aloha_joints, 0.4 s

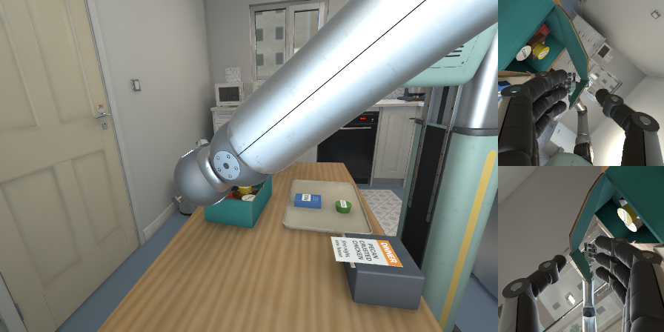R joints 30 74 -83 124 17 6 -98, 449 -123 188, 57 79 -22, -56 18 -81, 36, tips 0 -28 145, 23 26 147, 0 26 147, -23 26 147. L joints 75 63 -115 92 7 51 -87, 524 174 200, 10 -97 -22, 57 -13 81, 36, tips 0 28 145, 23 -26 147, 0 -26 147, -23 -26 147. Torso joints 705. Base. Camera 425 684 359, 6 -95 -32, -100 -5 -4
[1.308, 1.097, -2.006, 1.600, 0.116, 0.889, -1.514, 0.29, 0.000, 0.028, 0.145, 0.023, -0.026, 0.147, 0.000, -0.026, 0.147, -0.023, -0.026, 0.147, 0.529, 1.287, -1.447, 2.168, 0.298, 0.112, -1.715, 0.29, 0.000, -0.028, 0.145, 0.023, 0.026, 0.147, 0.000, 0.026, 0.147, -0.023, 0.026, 0.147, 0.705, 0.000, 0.000, 0.000]

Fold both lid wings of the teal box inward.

[1.382, 1.081, -1.991, 1.559, -0.070, 0.879, -1.297, 0.29, 0.000, 0.028, 0.145, 0.023, -0.026, 0.147, 0.000, -0.026, 0.146, -0.023, -0.026, 0.146, 0.570, 1.347, -1.401, 2.197, 0.167, 0.037, -1.379, 0.29, 0.000, -0.029, 0.145, 0.023, 0.026, 0.147, 0.000, 0.026, 0.147, -0.023, 0.026, 0.147, 0.705, 0.000, 0.000, 0.000]
